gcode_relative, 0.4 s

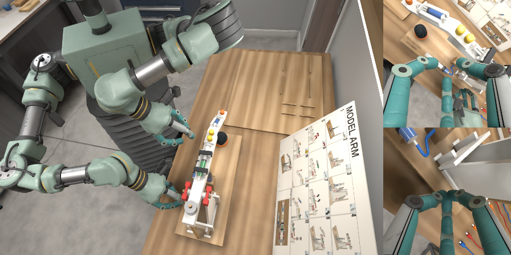R 542 65 78, 29 50 -81, 96 -17 24, 0, tips 0 -8 146, 6 4 147, -7 4 147. L 421 151 248, 14 55 -82, 72 52 46, 34, tips 0 25 147, 21 -12 147, -21 -13 147. Base. Camera 806 132 799, -59 6 -81, 29 95 -13

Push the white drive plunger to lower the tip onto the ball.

T1 G91 G1 X-2.0 Y1.8 Z-6.2 A-1.9 B-0.6 C1.2 S0.0
T2 G91 G1 X-32.4 Y12.7 Z-93.1 A0.7 B0.6 C-6.8 S33.6
